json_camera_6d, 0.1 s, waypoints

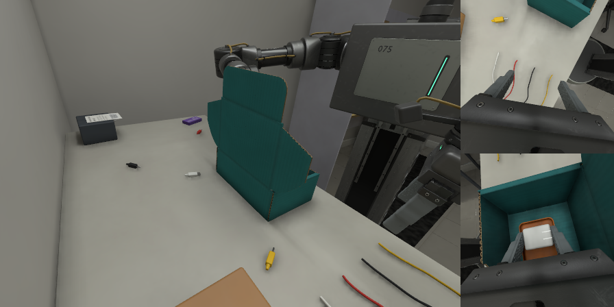R 113 73 563, 28 96 -6, -83 21 -52, 53. L 275 87 334, -23 76 61, 72 -28 63, 90. Base. Camera 1159, 6 -88 -47
{"right": {"position": [0.113, 0.073, 0.563], "rotation": [0.480, -0.198, -0.854, -0.830, 0.212, -0.516], "gripper": 0.053}, "left": {"position": [0.275, 0.087, 0.334], "rotation": [-0.651, -0.583, 0.487, 0.724, -0.283, 0.628], "gripper": 0.090}, "base": [0.000, 0.000, 0.000]}

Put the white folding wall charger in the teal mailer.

{"right": {"position": [0.113, 0.072, 0.563], "rotation": [0.476, -0.192, -0.858, -0.833, 0.215, -0.510], "gripper": 0.080}, "left": {"position": [0.275, 0.087, 0.335], "rotation": [-0.646, -0.588, 0.487, 0.728, -0.281, 0.625], "gripper": 0.090}, "base": [0.000, 0.000, 0.000]}
